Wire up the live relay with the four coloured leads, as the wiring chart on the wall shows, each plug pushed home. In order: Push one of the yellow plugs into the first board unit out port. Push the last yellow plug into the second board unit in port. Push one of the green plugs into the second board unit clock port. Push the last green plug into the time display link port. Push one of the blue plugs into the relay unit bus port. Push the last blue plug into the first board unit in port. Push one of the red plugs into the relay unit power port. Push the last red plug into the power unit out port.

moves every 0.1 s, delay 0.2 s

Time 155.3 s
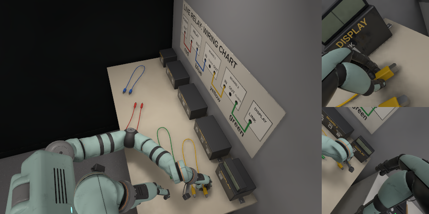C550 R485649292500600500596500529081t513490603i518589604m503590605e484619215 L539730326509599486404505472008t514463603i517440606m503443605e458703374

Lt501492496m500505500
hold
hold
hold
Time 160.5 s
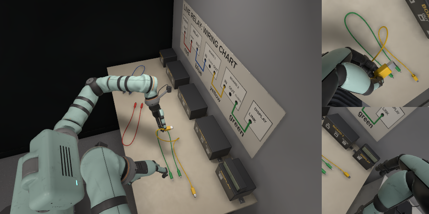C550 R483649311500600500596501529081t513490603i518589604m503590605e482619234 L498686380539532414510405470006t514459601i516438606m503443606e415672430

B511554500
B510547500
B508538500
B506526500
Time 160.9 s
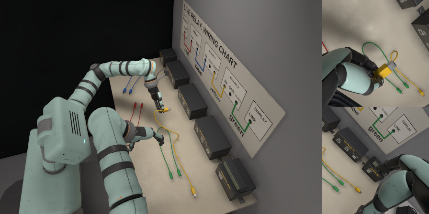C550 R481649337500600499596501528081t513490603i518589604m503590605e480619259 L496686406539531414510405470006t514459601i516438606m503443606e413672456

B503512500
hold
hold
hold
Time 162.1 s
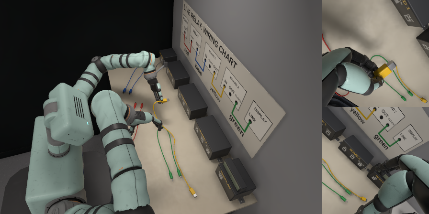C550 R480649349500600500596500528081t513490603i518589604m503590605e479619272 L495686418539532414510405470006t514459601i516438606m503443606e412672468

L506524502497499499500
L510534502496499499500
L512542503496498498500
L513546504496498497500
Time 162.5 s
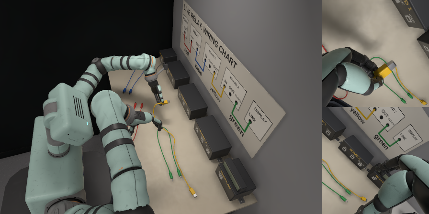C550 R480649349500600500596500528081t513490603i518589604m503590605e479619272 L497693419540528413509404473006t514459601i516438606m503443606e412677468

L513546504496498498500
L514541505497498499500
L516534505498498499500
L517521504e515520491
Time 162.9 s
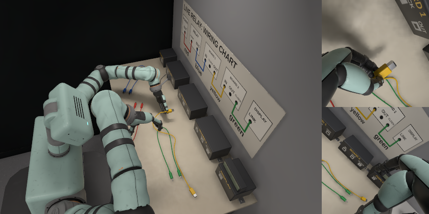C550 R480649349500600500596500528081t513490603i518589604m503590605e479619272 L503711420543522412507402479006t514459601i516438606m503443606e413687467

L515507503
L508500501
hold
hold
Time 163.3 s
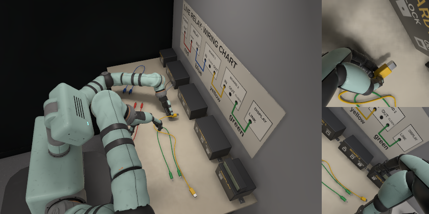C550 R480649349500600500596500528081t513490603i518589604m503590605e479619272 L510721423544520412507402481006t514459601i516438606m503443606e418695464

hold
L509498502
L519498505501500499500
L522498506
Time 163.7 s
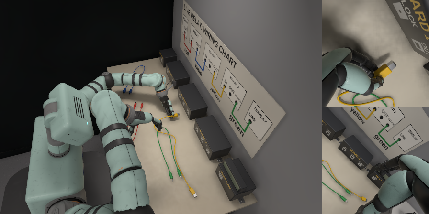C550 R480649349500600500596500528081t513490603i518589604m503590605e479619272 L511721423544520413507402481006t514459601i516438606m503443606e418695464

L520497505500499499500
L514497503
L509498502
L507498501
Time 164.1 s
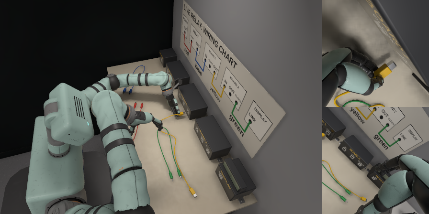C550 R481649349500600500596501528081t513490603i518589604m503590605e479619272 L520721426544520413506402481006t514459601i516438606m503443606e427695460

L506498501
L503498500
hold
hold
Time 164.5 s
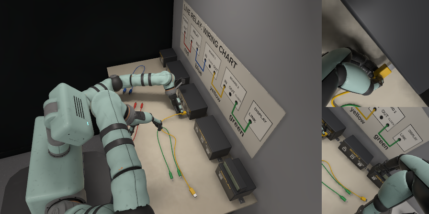C550 R480649349500600500596500528081t513490603i518589604m503590605e479619272 L524721427545520413506402481006t514459601i516438606m503443606e430695458

Lt503491496i502512499m501509498
Lt505486494i502512500
Lt506482491
Lt506477488
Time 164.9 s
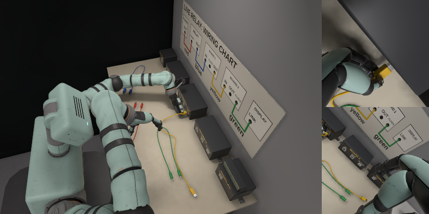C550 R480649349500600500596500528081t513490603i518589604m503590605e479619272 L524721427545520413506402481006t514460601i517438606m503444606e430695458

Lt505475485
Lt504473482
hold
hold
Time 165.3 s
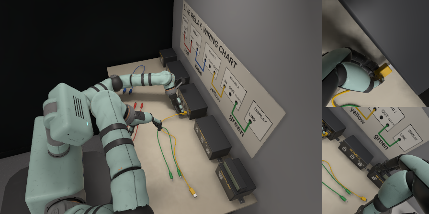C550 R480649349500600500596500528081t513490603i518589604m503590605e479619272 L524721427545520413506402481004t516457601i519437608m504443607e430695458

hold
L503498500t500498497
L505497501t500497495
L507497501t501495493
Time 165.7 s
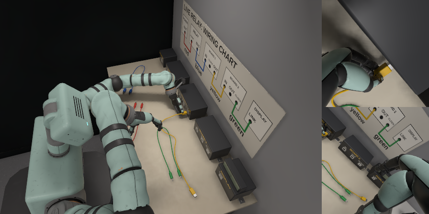C550 R480649349500600500596500528081t513490603i518589604m503590605e479619272 L524721427545520413506402481004t515456601i519436608m504442608e430695458

L508497501t503490490m501506498
L509497502t505485489i500511498
L510497502t506481490m501507498
hold
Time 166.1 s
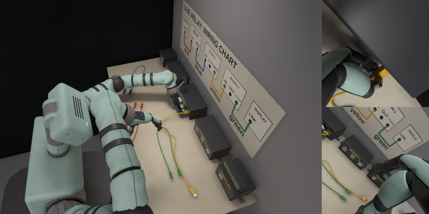C550 R480649349500600500596500528081t513490603i518589604m503590605e479619272 L526721428544520413507402481004t514459598i518438608m503445607e433695456

hold
Lt502496501
Lt504492499
Lt506488497
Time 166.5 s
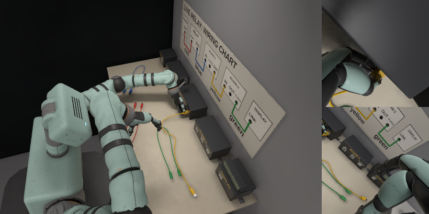C550 R480649348500600500596500528081t513490603i518589604m503590605e479619272 L527721427544520413507402481003t514455598i519436608m502442608e435695455

L503497500t507487495
L500497500t507485493
L499498499t506484491
L498498499
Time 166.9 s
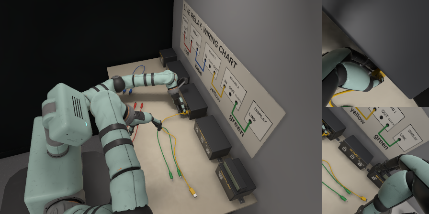C550 R480649349500600500596500528081t513490603i518589604m503590605e479619272 L527721428545520413507402481004t516457602i519436608m502443608e434695455

L498498499
hold
L499498499
Lt501484491
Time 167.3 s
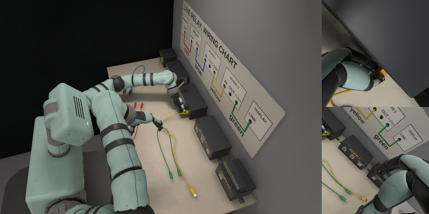C550 R480649349500600500596500528081t513490603i518589604m503590605e479619272 L526721427545520413506402481004t517456602i520436608m503443608e433695456

Lt497500499i498515497m500508497
Lt494526503i497512497m500503497
Lt494533501i497507496m501497496
Lt495541498i498499496m501490496
Lt499520500i498496497m501485498
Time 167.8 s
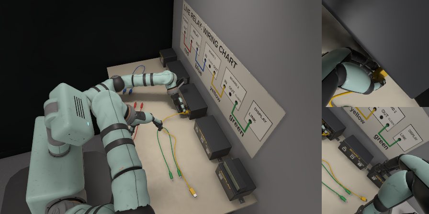C550 R481649349500600500596501528081t513490603i518589604m503590605e479619272 L526721427545520413506402481013t514468604i518439607m503445606e432695457

Lt501505500i499496498m501485499
Li499497499m501490500
Lt501496500i500498500m500498501
L498498500i501498501m499503502
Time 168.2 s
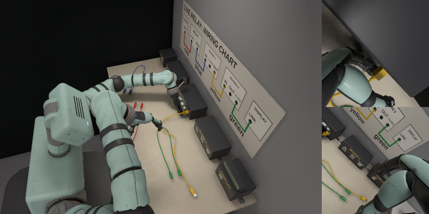C550 R480649349500600500596500528081t513490603i518589604m503590605e479619272 L526721427545520413506402481049t512493604i516433603m504430603e432695457

L493498506i501499502
L486495512
L478484509
L472474501
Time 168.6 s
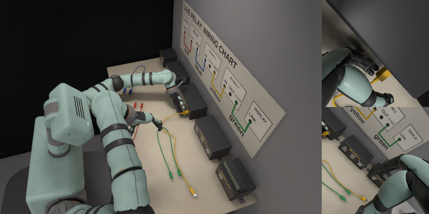C550 R480649349500600500596501528081t513490603i518589604m503590605e479619272 L524721430545520413506402481047t513490604i517431605m503431605e431695457

L470466495
L470463491
L471463490
L474466491
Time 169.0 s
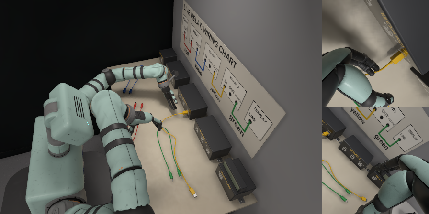C550 R480649349500600500596501528081t513490603i518589604m503590605e479619272 L512709430546520413506402481046t513490604i517431605m503431605e421689464

L480474492
L486482494
L492489497
hold
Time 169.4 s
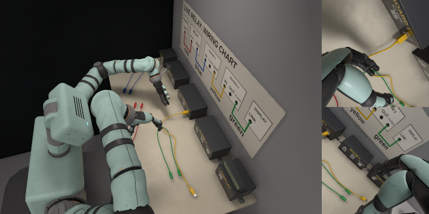C550 R480649349500600500596501528081t513490603i518589604m503590605e479619272 L502697427546520413506402480046t513490604i517431605m503431605e411681468

hold
hold
B498498496
B494493483
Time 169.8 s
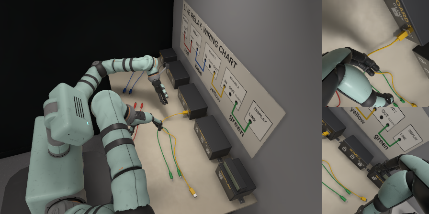C550 R480649349500600500596501528081t513490603i518589604m503590605e479619272 L501696427545520413506402481046t513490604i517431605m503431605e410679468

B487486465
B481480451
B478476442
B477474438
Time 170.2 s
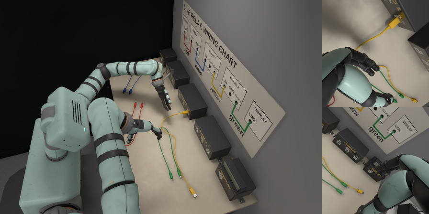C550 R479649337499600499598501521081t513490603i518589604m503590605e474619262 L506696413538519410505402481046t513490604i517431605m503431605e416679463

B478475441
B481480451
B487486466
B494493483
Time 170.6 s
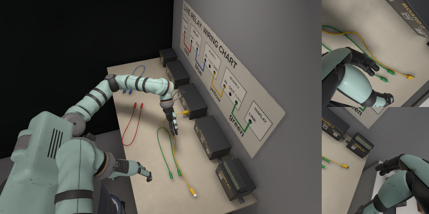C550 R471649304500600500600500503081t513490603i518589604m503590605e453619234 L511695375522520404501402480046t513490604i517431605m503431605e432679441

hold
hold
hold
hold
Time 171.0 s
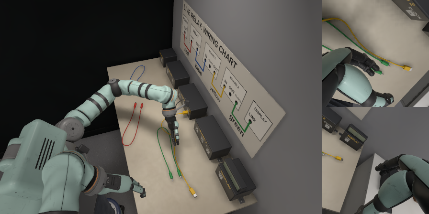C550 R469649298499600500600501499081t513490603i518589604m503590605e445619225 L512696366517520404500402480046t513490604i517431605m503431605e437679433

hold
hold
hold
hold
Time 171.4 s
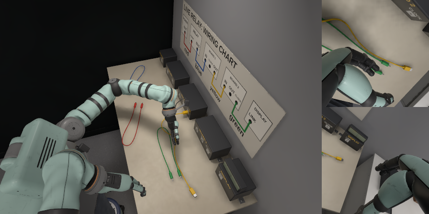C550 R469649298500600500600500499081t513490603i518589604m503590605e445619225 L512695366517520404500402480046t513490604i517431605m503431605e437679433

hold
hold
L499498498
L502499498501500497500
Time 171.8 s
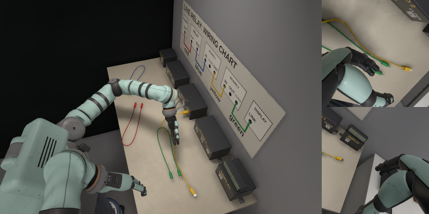C550 R469649298499600500600501499081t513490603i518589604m503590605e445619225 L512696367517520403500402480046t513490604i517431605m503431605e437679433

L505500497502501494500
L509500496504501491500e505500497
L513500494505502487500e505498497
L516499492507503483500e508499495
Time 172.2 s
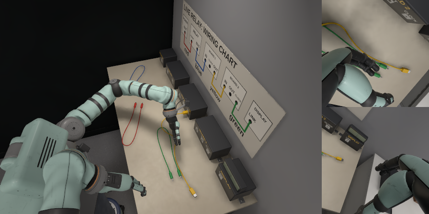C550 R469649298500600500600500499081t513490603i518589604m503590605e445619225 L514696366518521404494403478046t513490604i517431605m503431605e438680433

L519498491509504479500e508500495
L522495490511505475500e509499494
L524493488513508470500e510499493
L524490484515511466500e511498492
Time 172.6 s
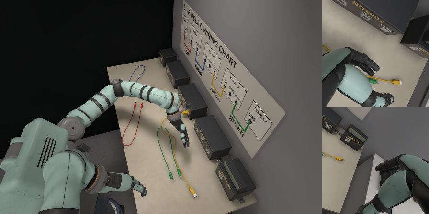C550 R469649298500600500600500499081t513490603i518589604m503590605e445619225 L522697363519527406466412468046t513490604i517431605m503431605e440679431

L524487481519513463500e513498491
L523483478523516459500e514497490
L521480473527519455500e515497488
L517476468531522451500e515495487
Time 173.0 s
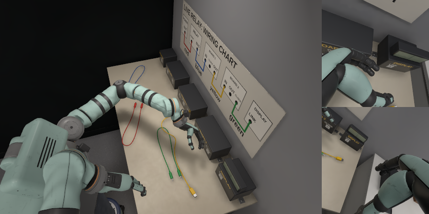C550 R469649298499600500600500499081t513490603i518589604m503590605e445619225 L535692355519544412417460462046t513490604i517431605m503431605e446677427

L511474463535524448500e517494485
L506474458539526445500e517494484
L499476452543528442500e518492481
L491478449545529440500e517490481
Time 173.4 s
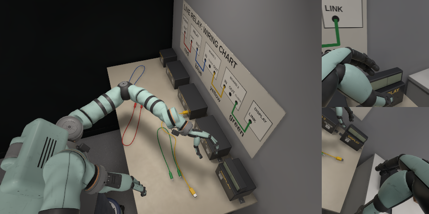C550 R469649298500600500600500499081t513490603i518589604m503590605e445619225 L541684342531564429407535491046t513490604i517431605m503431605e451674423

L482482446546530438500e517490480
L475489444546531436500e516487479
L469497445546533434500
L464506450547535434500
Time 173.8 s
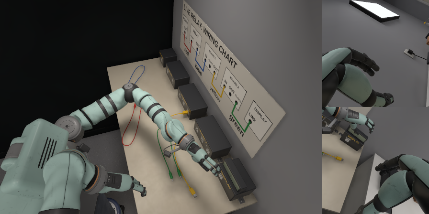C550 R469649298499600500600501499081t513490603i518589604m503590605e445619225 L538676321566559453478575563046t513490604i517431605m503431605e458670415

L463515456546536434500
L464523464545538434500
L468529473543540436500
L473533484542542440500
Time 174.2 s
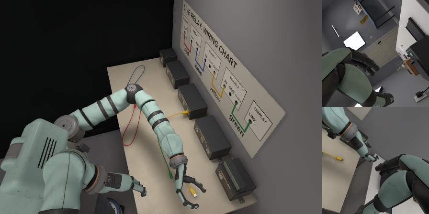C550 R469649298500600500600500499081t513490603i518589604m503590605e445619225 L523679299578515439562492578046t513490604i517431605m503431605e464662406

L479535495542542444500
L487534504541542448500
L495532513541542453500
L502527520541540459500e502479477
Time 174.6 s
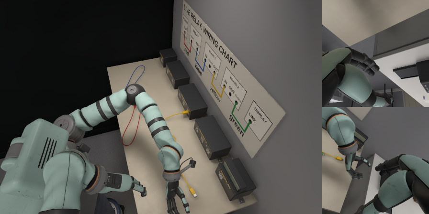C550 R469649298499600500600501499081t513490603i518589604m503590605e445619225 L511695293534511407538408504046t513490604i517432605m503431605e466654396

L508520525541537464500e501483478
L513512528539533469500e499484481
L516505529538530473500e499485480
L517500528536526477500e499488482
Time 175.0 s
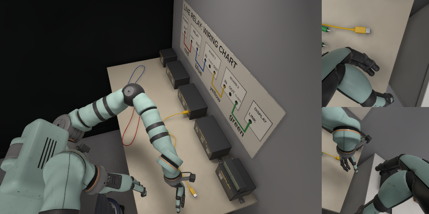C550 R469649298500600500600500499081t513490603i518589604m503590605e445619225 L512708303498558418465423446046t513490604i517432605m503431605e466645388

L518493527532521481500e498488484
L517490524529517485500e498490486
L514488520525514487500e498491487
L511488515521511490500e499495490
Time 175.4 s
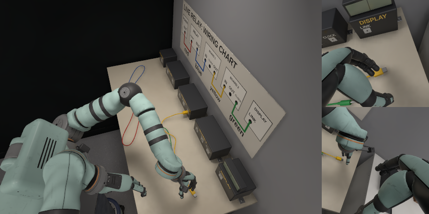C550 R469649298499600500600501499081t513490603i518589604m503590605e445619225 L521708317499591459425473440046t513490604i517432605m503431605e465638381

L509489511516508493500
L506492508511505495500
L502495504506502497500
L499497502
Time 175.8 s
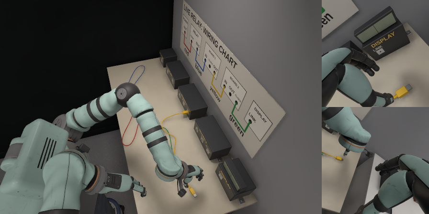C550 R469649298499600500600501499081t513490603i518589604m503590605e445619225 L526704324508599487414500449046t513490604i517432605m503431605e464634377

L499498501
hold
hold
L499510499500501500500t500496500i500503500m500503500
L498521499t500491500i500509500m500509500
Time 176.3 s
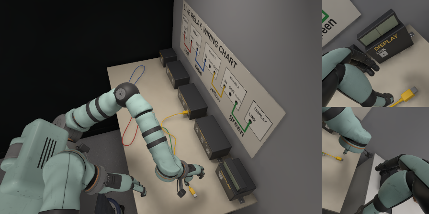C550 R469649298500600500600500499081t513490603i518589604m503590605e445619225 L527704325510599490414503450046t513490604i517432605m503431605e463633376

L499527500t500497500i500501500m500501500
L499529500t500493500i500504500m500502500
L499529500t500498500i500504500m500503500
L499528500t500497500
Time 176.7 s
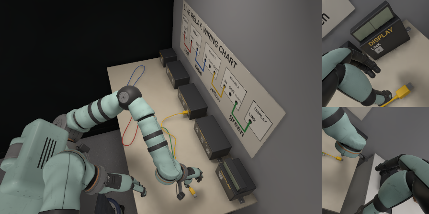C550 R469649298500600500600500499081t513490603i518589604m503590605e445619225 L527712325509599490413503451035t513485604i517437605m503437605e465637375

L499524500499501499500t500497500i500505500m500505500
L499519500t500497500m500504500
L499514500t500496499i500504499m500502499
L498511500t500500501i501500500m500501500
